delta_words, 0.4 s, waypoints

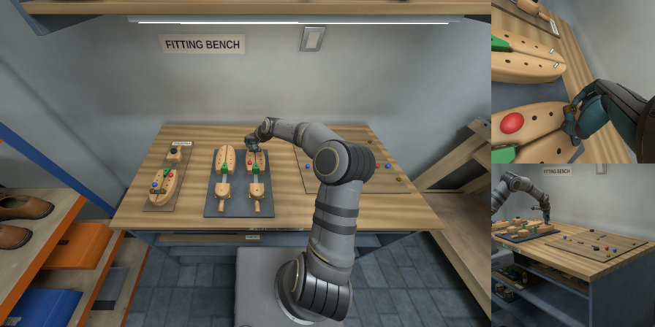R 24 565 570, 1 100 -1, -60 2 80, 6, tips 14 25 90, 15 50 91, 6 37 59. Base. Head 0 49. Camera 623, 0 76 65, 100 0 0

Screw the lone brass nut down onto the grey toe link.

R right 1 near 2 cw 51 close 6t501505498i501494498m500500497 B500500500
